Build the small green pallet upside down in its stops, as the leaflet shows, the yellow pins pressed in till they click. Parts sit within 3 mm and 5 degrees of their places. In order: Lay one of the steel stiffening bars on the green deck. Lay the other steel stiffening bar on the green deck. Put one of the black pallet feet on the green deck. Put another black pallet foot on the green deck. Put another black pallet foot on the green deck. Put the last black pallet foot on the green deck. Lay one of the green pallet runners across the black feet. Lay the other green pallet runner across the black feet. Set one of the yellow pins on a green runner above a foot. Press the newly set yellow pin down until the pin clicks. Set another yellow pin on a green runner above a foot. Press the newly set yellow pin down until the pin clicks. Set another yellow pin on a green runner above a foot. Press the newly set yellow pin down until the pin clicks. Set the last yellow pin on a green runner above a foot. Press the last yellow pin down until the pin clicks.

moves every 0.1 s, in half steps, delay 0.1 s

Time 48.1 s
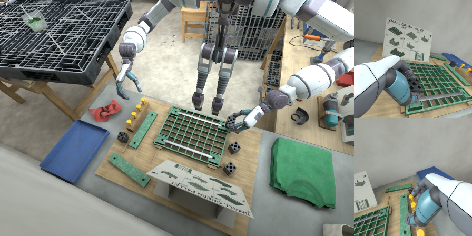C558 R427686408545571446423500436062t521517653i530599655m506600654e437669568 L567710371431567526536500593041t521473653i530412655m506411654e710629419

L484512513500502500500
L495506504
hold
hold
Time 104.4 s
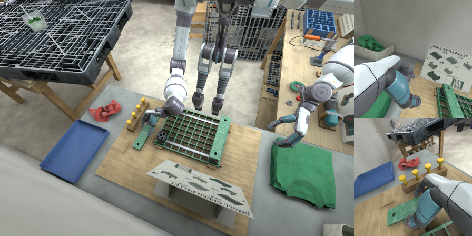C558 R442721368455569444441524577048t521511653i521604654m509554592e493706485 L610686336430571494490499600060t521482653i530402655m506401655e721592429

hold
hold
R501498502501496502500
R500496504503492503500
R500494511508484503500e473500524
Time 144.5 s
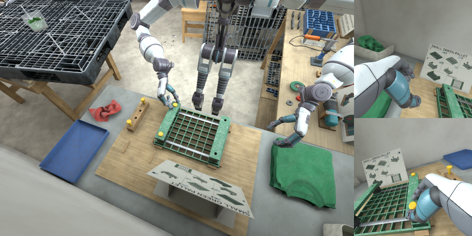C558 R486709405560567456440502420021t521529654i523586654m508555593e426664555 L610686335430571494490499600060t521482653i530402655m506401655e721592429

R501504502t500506499i500496500
Rt500501499
Ri500495500
hold
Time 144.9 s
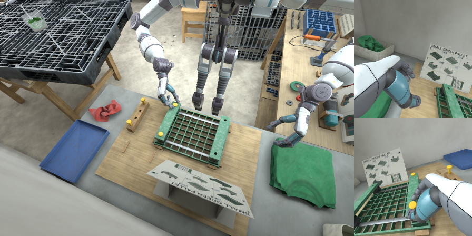C558 R486709405560567456440502420018t521530653i524582655m508555592e425664556 L610686336430571494490499600060t521482653i530402655m506401655e721592429

Ri500495500
Rt500503500i499498499
Rt500508499i500494498m500500497
Rt501512498i501491497m500499496
Ri501491498
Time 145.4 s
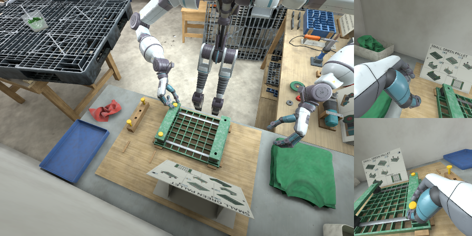C558 R486709405560567456440502420016t521531653i523580654m508555591e425663555 L610686336430571494490499600060t521482653i530402655m506401655e721592429

Rt501512498i501490498m500500496
R500500500m500500496
Rt501513497m500500496
R500496500t501513497i501490497m500500496
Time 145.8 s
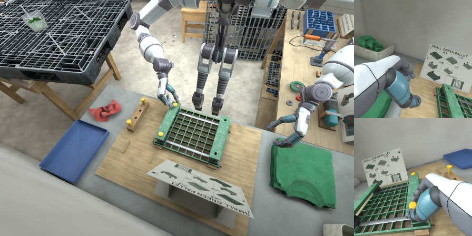C558 R486709405560568457440502420014t521532653i523579654m509554586e425663555 L610686336430571494490499600060t521482653i530402655m506401655e721592429

Rt501509498i501493498m500500496
R500496500t502508499i501494499m500500496
Rt502509498i501493498m500500497
Rt502510498i501492498m500501498
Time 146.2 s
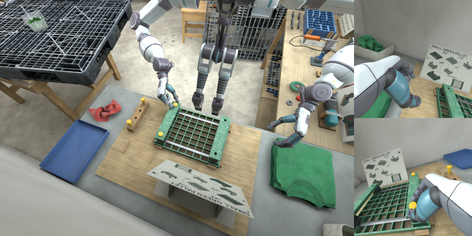C558 R486708405560567457440502420009t522537653i524577654m509554580e425663555 L610686335430571494490499600060t521482653i530402655m506401655e721592429

Rt500504499i500495499m500502498
Rt499501500i500498500m500501499
Ri500497500m500500501
Rt500501500i500498500m500500501
Rt500501500i500500499
Rt500500499
Rt500499500i500501500
Rt500498500i500501500
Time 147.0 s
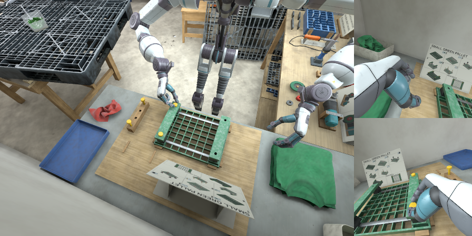C558 R486708405560567457440502420010t522537652i524577654m509556580e425663555 L610686336430571494490499600060t521482653i530402655m506401655e721592429

Rt500498500i500501500
Rt500494500i499506500
Rt500493501i498511501m500499506
Ri498512501m500500506
Rt499496501i499506501m500500507
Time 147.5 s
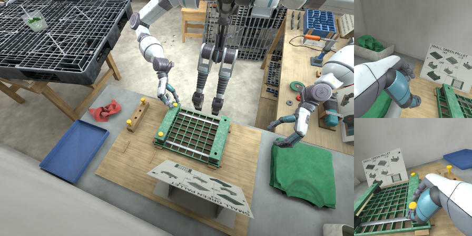C558 R486708405560568457440502420019t522531653i522586654m509555583e425663555 L610686336430571494490499600060t521482653i530402655m506401655e721592429

Ri500501500m500500503
Rm500500503
R500496500m500500503
R498488501i500499500
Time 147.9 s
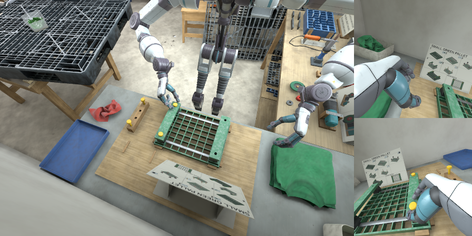C558 R486708405560568457440502420024t521528654i522589655m509555589e425663555 L610686336430571494490499600060t521482653i530402655m506401655e721592429

R486476503500502500500m500500503
R471464507500504500500
R451460517500508500500m500500502
R428460524498510501500m500499502
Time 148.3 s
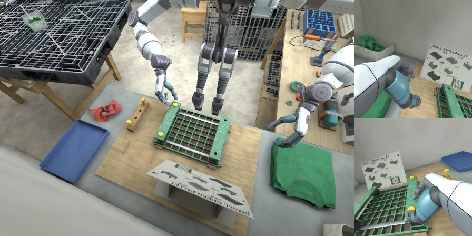C558 R480701407558568455437502422024t521528654i522588655m509555592e421656558 L610686335430571494490499600060t521482653i530402655m506401655e721592429

R411468531498512501500e466414544
R402480535500512500500m500500501e468408545
R398492536500512500500e480416547
R396500537500514500500e493432548
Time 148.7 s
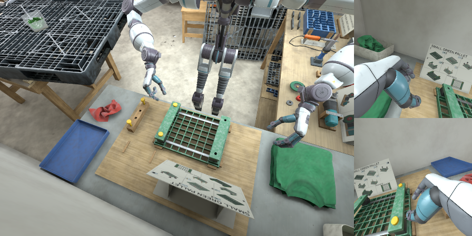C558 R460696413554567449431502428023t521528654i522588655m509554593e415638568 L610686336430571494490499600060t521482653i530402655m506401655e721592429

R396510537501514502500e503448544
R398520536499514503500e511466543
R408528533498512501500e517486538
R423536529500512500500e521504530
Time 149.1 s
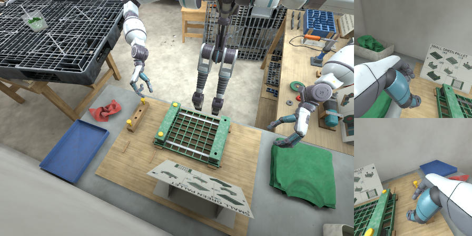C558 R438699421549567444424501435023t521528654i522588655m509554593e416629576 L610686336430571494490499600060t521482653i530402655m506401655e721592429

R443532519501510502500
R466528511
R485518506500504500500
R494508502
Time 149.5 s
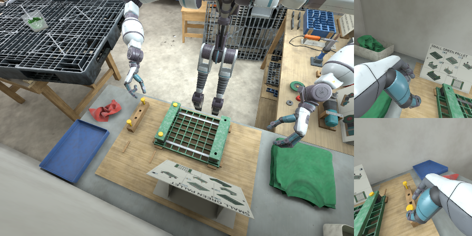C558 R430705423546567442421501438023t521528654i522588655m509554593e419631579 L610686336430571494490499600060t521482653i530402655m506401655e721592429

hold
hold
R503504497
R505510491
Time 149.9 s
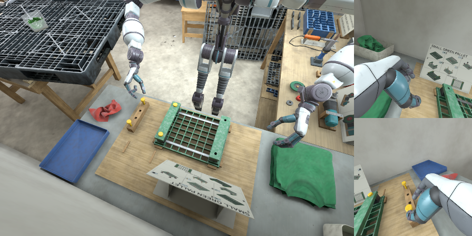C558 R430705423546567442421501439023t521528654i522588655m509554593e419632579 L610686336430571494490499600060t521482653i530402655m506401655e721592429

R511520485
R516526481
R514524481
R510520487
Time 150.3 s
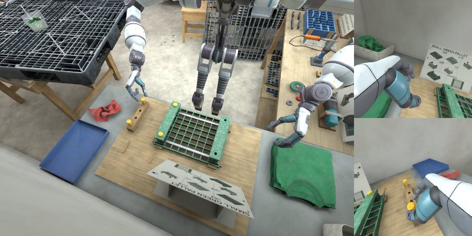C558 R432710420546567442421501439023t521528654i522588655m509554593e420637577 L610686336430571494490499600060t521482653i530402655m506401655e721592429

R506512493
hold
hold
R500500500501500502500
hold
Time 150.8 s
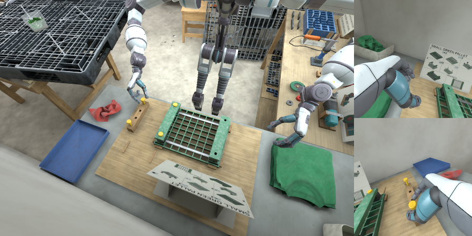C558 R433712419546567442421501439023t521528654i522588655m509554593e421641576 L610686336430571494490499600060t521482653i530402655m506401655e721592429

hold
Rt500503500i500498500
Rt500506500i500495500
Rt500506500
Rt500505500i501495500
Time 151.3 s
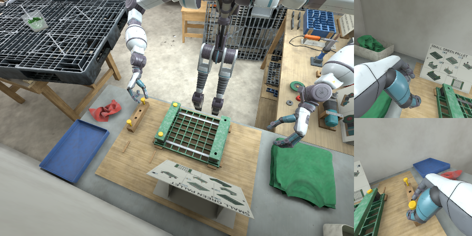C558 R433712419545568442421500439020t521530654i522586655m509554593e421641576 L610686336430571494490499600060t521482653i530402655m506401655e721592429

Rt500505500i501495500
Rt500505500i501495500
Rt500502500i500498500
Rt500504499i500496499m500500499
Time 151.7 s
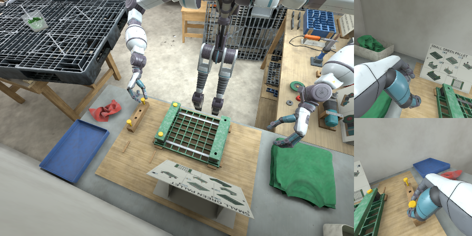C558 R433712419545568442421500439012t521536654i523581655m509554593e421641576 L610686336430571494490499600060t521482653i530402655m506401655e721592429

Rt501509497i501491497m500499496
Rt501513496i502487496
Rm500500496
R500492500t501513497m500500496
R500484500m500500496
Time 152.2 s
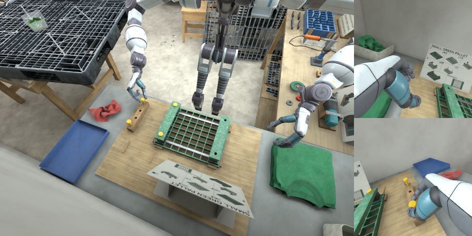C558 R433712419545568442421500439010t521537653i523580654m509554588e421641576 L610686336430571494490499600060t521482653i530402655m506401655e721592429

R500470500m500500496
R500458500e481462501
R502444499m500500496
R506438498500498500500
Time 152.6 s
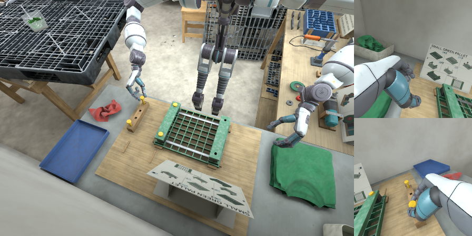C558 R433706419545568442421500439010t521537653i523580654m509554584e419636576 L610686336430571494490499600060t521482653i530402655m506401655e721592429

R519432493500494500500m500500496
R533434487500492500500
R556440478500488500500m500501498e470462469
R572450471500484500500e465466456
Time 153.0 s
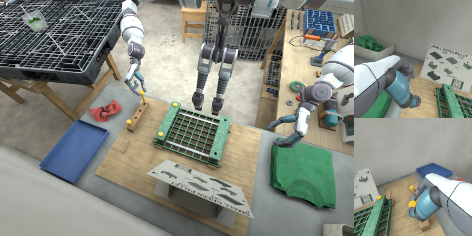C558 R437692417547568443423500436010t521537653i523580654m509554580e414626575 L610686336430571494490499600060t521482653i530402655m506401655e721592429

R576464470500484500500e462468448
R571476474500486500500e477496458
R568482475499488498500e496534467
R571482474499488498500e511568474
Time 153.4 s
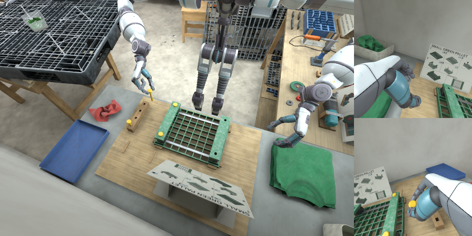C558 R453684412552568449430500429010t521537653i523580654m509555579e408622565 L610687335430571494490499599060t521482653i530402655m506401655e721592429

R577484471500486500500e520590470
R584486468500484500500e531608464
R594488465499482498500e531606449
R602486459499482498500e525592432
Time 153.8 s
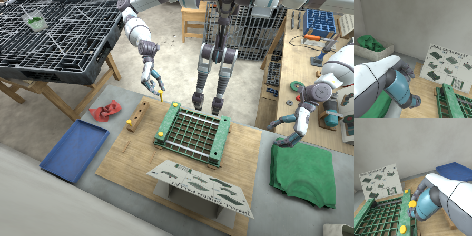C558 R469681406557568454437501422010t521537653i523580654m509555579e412640559 L610687336430571494490499600060t521482653i530402655m506401655e721592429

R604488458500482500500
R605490460500482500500
R604494463500482500500
R603494461499480498500
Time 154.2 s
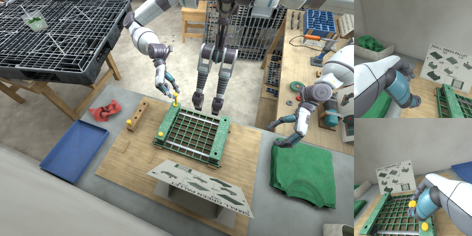C558 R494678397564568463450501414010t521537653i523580654m509555579e420664538 L610687336430571494490499600060t521482653i530402655m506401655e721592429

R605496460499480498500
R605498460500482500500e541560404
R603500461500482500500e543554403
R603500461500482500500e548548405
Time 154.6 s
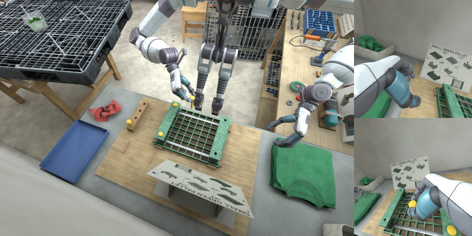C558 R514678390568568472461501408010t521537653i523580654m509555579e427675522 L610686336430571494490499600060t521482653i530402655m506401655e721592429

R603504461500482500500e554544408
R603504461500482500500e554536409
R604512463500482500500e557532415
R599514463499484498500e556528424
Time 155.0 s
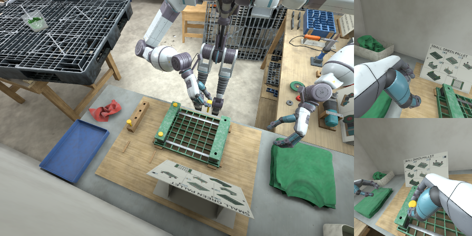C558 R539679381571568482475501403010t521537653i523580654m509555579e441686497 L610686336430571494490499600060t521482653i530402655m506401655e721592429

R588522467499484498500
R571526474500488500500
R549522483500492500500
R529516491500494500500
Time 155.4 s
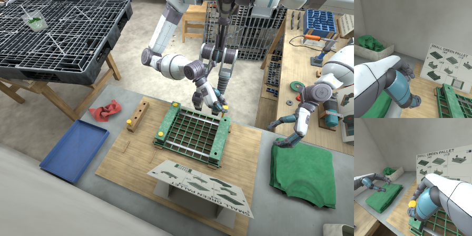C558 R556683375573568490485501401010t521537653i523580654m509555579e449689487 L610686335430571494490499600060t521482653i530402655m506401655e721592429

R511508496
hold
hold
hold
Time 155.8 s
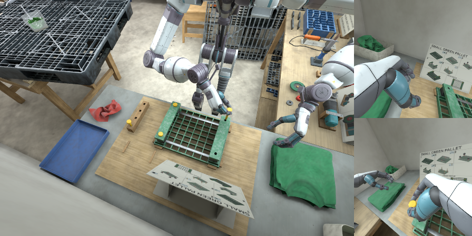C558 R560685374573568492487501401010t521537653i523580654m509555579e451690485 L610686336430571494490499600060t521482653i530402655m506401655e721592429

R499502503
R499506503502500499500
R499508503
R501508502503500501500
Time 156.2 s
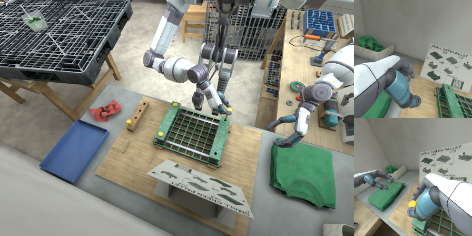C558 R560686374573568492487502401010t521537653i523580654m509555579e451690486 L610686336430571494490499600060t521482653i530402655m506401655e721592429

R500512500
R500516500
R500524500
R500528500
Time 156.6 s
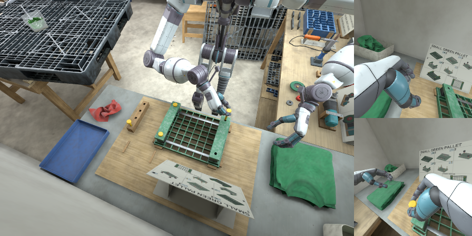C558 R560689374573568493487503401010t521537653i523580654m509555579e451690486 L610686335430571494490499600060t521482653i530402655m506401655e721592429

R500530500
R500532500
R500534500t502513496m500501500
R500532500
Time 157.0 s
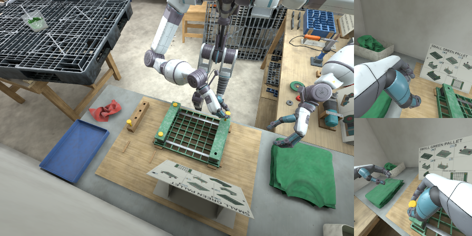C558 R560697374573568493488503401010t521537653i523580654m509555579e452692490 L610686336430571494490499600060t521482653i530402655m506401655e721592429

R498518501
hold
R500504500
hold
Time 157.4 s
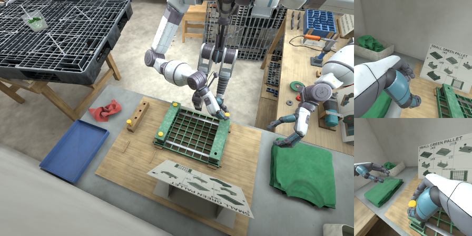C558 R559698375573568492487502401010t522537653i524580654m509556579e452692491 L610686336430571494490499600060t521482653i530402655m506401655e721592429

Rt501509498i501491498
Rt500503499i500497499
Rt500499500i500501500
hold
Ri500501500
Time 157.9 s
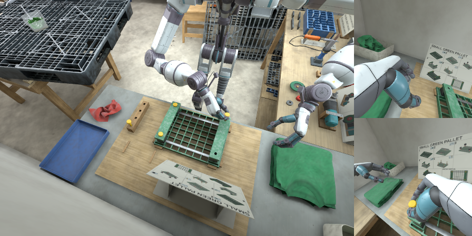C558 R560699375573568492487503401013t522536653i524581654m509556579e453692491 L610686336430571494490499600060t521482653i530402655m506401655e721592429

Rt500499500i500501500
Rt500497500i500503500
Rt499496500i499504500
Rt499496500i499503500m500499502
Rm500499507
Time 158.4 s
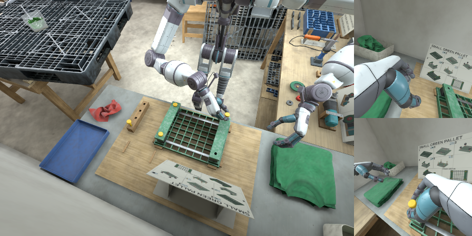C558 R560699375573568493487503401017t522533653i523584654m509556579e453692491 L610686336430571494490499600060t521482653i530402655m506401655e721592429

R500498500t500498500m500498509e494494496
R500484500m500499509
R500468500m500500506
R503470512
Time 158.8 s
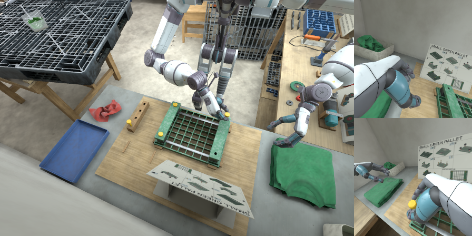C558 R559698374573568492487503401019t521530653i523586654m509554588e452691490 L610686335430571494490499600060t521482653i530402655m506401655e721592429

R503482523m500501503
R501494530
R502500532
R499510520
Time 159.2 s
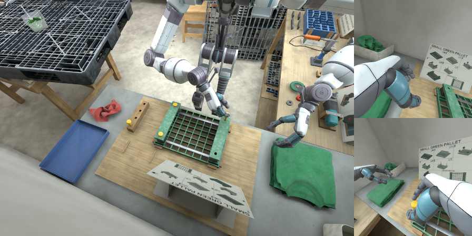C558 R560693378573568493487503401020t521530653i523586654m509555592e451691491 L610686335430571494490499600060t521482653i530402655m506401655e721592429

R499516507
R499522498
R501530497i499502500
R501536497i498503501
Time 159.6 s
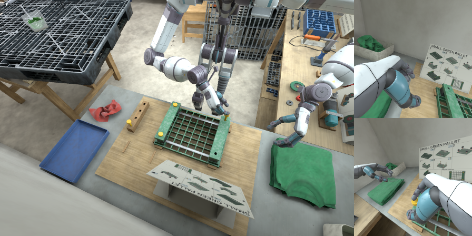C558 R560696381573568492487502401019t521530653i524584654m509555593e451692495 L610686336430571494490499600060t521482653i530402655m506401655e721592429

R501532497i498504501
R500532500i497506501
Ri496508502
hold
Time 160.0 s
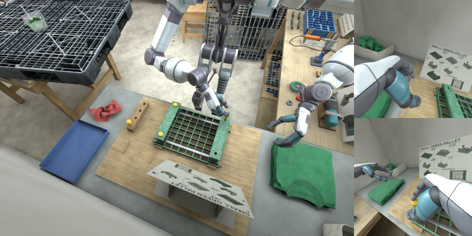C558 R560697381574567491488500401018t521530653i525582654m509555593e452693497 L610686336430571494490499600060t521482653i530402655m506401655e721592429

Ri496506501
hold
Ri496504500
hold
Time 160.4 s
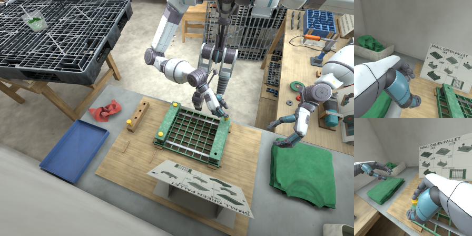C558 R560699381573567491488501401021t521530653i523587655m509555593e452693497 L610686336430571494490499600060t521482653i530402655m506401655e721592429

R500518500
R500526500
R501534502i497502500
R501540502
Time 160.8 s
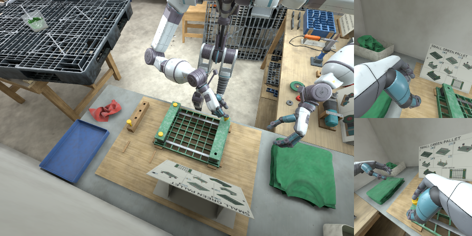C558 R560700381573567491488501401021t521530653i522588655m509555593e452693497 L610686336430571494490499600060t521482653i530402655m506401655e721592429

R500542500
R500540500e499500503
R499536498i497502500
R499532498i497501500
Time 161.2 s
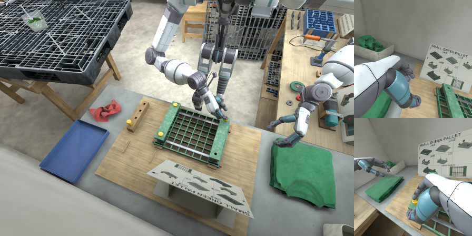C558 R560706381573567491488501401021t521530653i522587655m509555593e452693499 L610686336430571494490499600060t521482653i530402655m506401655e721592429

hold
hold
hold
hold
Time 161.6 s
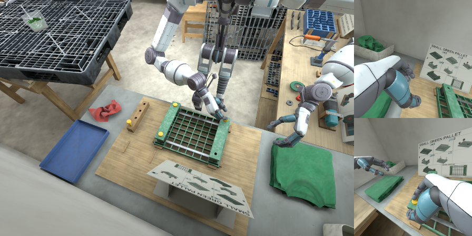C558 R560706381573567491488500401020t521530653i522586655m509555593e452693499 L610686336430571494490499600060t521482653i530402655m506401655e721592429

R501510497
R500502494
R497496477
R495496465
